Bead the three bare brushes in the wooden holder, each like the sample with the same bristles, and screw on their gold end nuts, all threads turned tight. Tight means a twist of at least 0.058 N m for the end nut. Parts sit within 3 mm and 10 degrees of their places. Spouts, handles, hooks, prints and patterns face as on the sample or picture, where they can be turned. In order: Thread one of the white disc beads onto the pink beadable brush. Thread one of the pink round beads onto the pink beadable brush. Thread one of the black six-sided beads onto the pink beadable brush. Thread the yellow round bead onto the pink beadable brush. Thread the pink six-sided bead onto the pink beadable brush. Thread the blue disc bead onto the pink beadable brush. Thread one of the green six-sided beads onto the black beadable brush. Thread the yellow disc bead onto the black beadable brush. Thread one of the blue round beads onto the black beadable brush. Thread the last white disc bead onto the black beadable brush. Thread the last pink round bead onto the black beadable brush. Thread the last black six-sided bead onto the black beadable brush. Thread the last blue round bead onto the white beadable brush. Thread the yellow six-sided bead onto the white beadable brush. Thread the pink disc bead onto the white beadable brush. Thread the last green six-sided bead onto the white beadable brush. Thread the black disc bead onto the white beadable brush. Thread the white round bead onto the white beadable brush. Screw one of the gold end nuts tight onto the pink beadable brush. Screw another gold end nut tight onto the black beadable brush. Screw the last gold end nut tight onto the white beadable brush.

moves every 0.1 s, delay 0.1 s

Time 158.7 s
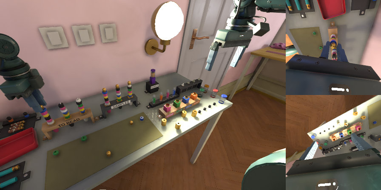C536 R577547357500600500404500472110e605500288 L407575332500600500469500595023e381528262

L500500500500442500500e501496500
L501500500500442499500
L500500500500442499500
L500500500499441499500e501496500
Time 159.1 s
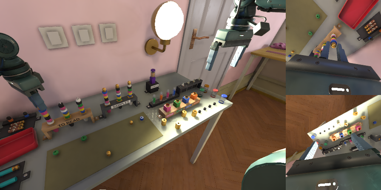C536 R577546357500600500404500472110e604500288 L407575332500600500409500542023e381526261

L500500500499441500500
L501500500500442500500
L500500500500442500500e500496498
L499500500500442499500
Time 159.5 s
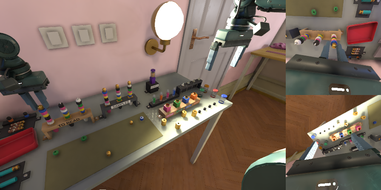C536 R577547357500600500404500472110e604500288 L407575332500600500408500460023e382525261

L500500500500442499500
L500501500500441500500e501495499
L500500500500442500500
L500499500500442500500
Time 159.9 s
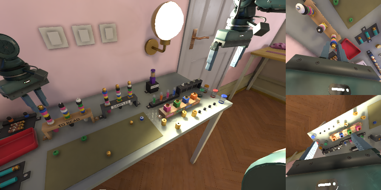C536 R577547357500600500404500472110e605500288 L407575332500600500478500403023e382523261

L500500500500441499500e501495499
L500500500500442499500
L500499500500442500500
L500500500500445500500e502494500
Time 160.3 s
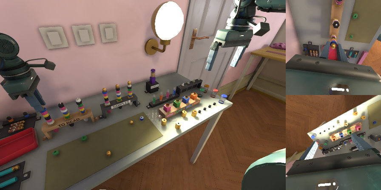C536 R577547357500600500404500472110e605500288 L407575332500600500548500412023e382521261

L500500500500464500500
L500500500500486500500
hold
hold
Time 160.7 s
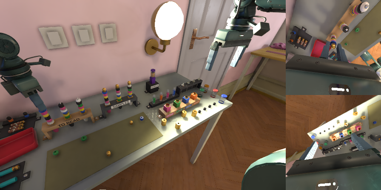C536 R577547357500600500404500472110e605500288 L407575332500600500580500440023e383520261

hold
hold
L500500500500500500477
hold
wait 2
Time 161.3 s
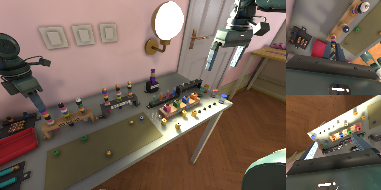C536 R577547357500600500404500472110e605500288 L407575332500600500580500440016e383520261

hold
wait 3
L500500500500523500500
L500501500500546500500
L500501500500558500500e498505500
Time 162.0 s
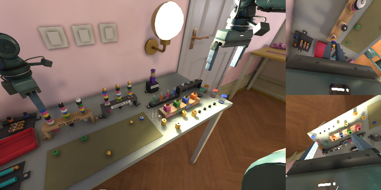C536 R577547357500600500404500472110e604500288 L407575332500600500566500425015e383520261

L500501500500558500500
L500502500500559500500
L500502501501559500500e499504500
L500502501501559500500
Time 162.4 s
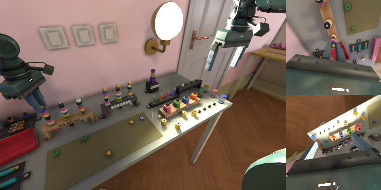C536 R577547357500600500404500472110e605500288 L407576332500600500489500401015e382523261

L500502501501558501500
L500502500500558501500
L500502500500559501500e499504500
L500502500500559500500
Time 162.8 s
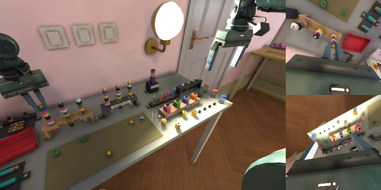C536 R577547357500600500404500472110e605500288 L407575332500600500419500441015e381525261

L500502501500559500500e500502501
L500502501500559500500
L500502500500559501500
L500502500500558501500
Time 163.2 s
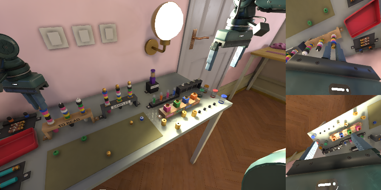C536 R577547357500600500404500472110e605500288 L407575332500600500402500521015e381526262

L500502500500558500500e500502500
L500502500500559500500
L500502500500559501500
L500502500500559501500e500503501
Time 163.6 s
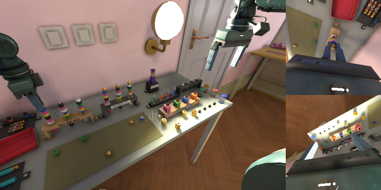C536 R577546357500600500404500472110e604500288 L407575332500600500450500587015e381527262

L500502501501559501500
L501502501501558500500
L501502500500558500500e500502501
L500502500500559500500
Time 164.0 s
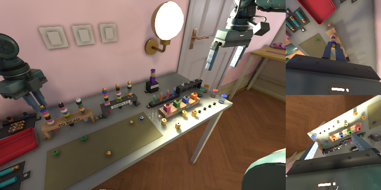C536 R577546357500600500404500472110e604500288 L407575332500600500541500591015e381529262

L500502500500559501500
L500502500501558501500e499502499
L501502500500559500500
L501502500500559500500
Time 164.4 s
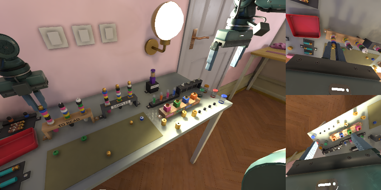C536 R577547357500600500404500472110e605500288 L407575332500600500591500541015e381530262

L500502500500555500500
L500502500500535500500e500500500
L500502500500514500500
hold
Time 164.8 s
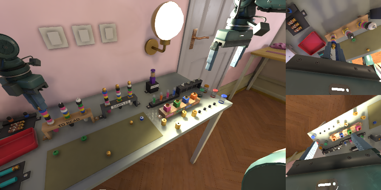C536 R577547357500600500404500472110e604500288 L407575332500600500598500480015e381530262

hold
L500502500500499500510
L500502500500499500508
hold
